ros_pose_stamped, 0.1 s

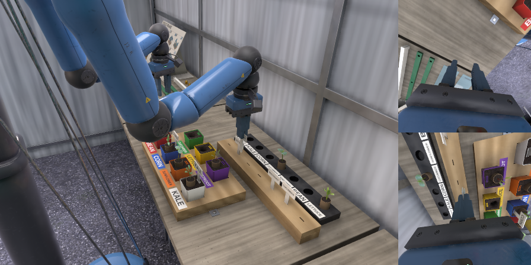R 496 -157 1004, 1 0 -100, -99 17 -1, 1. L 454 282 1001, 0 0 -100, -98 -17 0, 35. Base. Camera -31 -737 1457, 47 73 -50, 84 -55 -1
right_pose: {position: {x: 0.4959, y: -0.1569, z: 1.0036}, orientation: {x: -0.644, y: 0.765, z: -0.001, w: 0.004}}
right_gripper: {position: 0.0007}
left_pose: {position: {x: 0.4540, y: 0.2816, z: 1.0011}, orientation: {x: 0.766, y: -0.643, z: 0.000, w: 0.002}}
left_gripper: {position: 0.0354}
base: {forward: 0.0000, left: 0.0000, turn_left: 0.000}

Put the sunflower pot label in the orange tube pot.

right_pose: {position: {x: 0.4556, y: -0.1276, z: 1.0092}, orientation: {x: -0.645, y: 0.765, z: 0.000, w: 0.003}}
right_gripper: {position: 0.0000}
left_pose: {position: {x: 0.4536, y: 0.2817, z: 1.0013}, orientation: {x: 0.766, y: -0.643, z: 0.000, w: 0.001}}
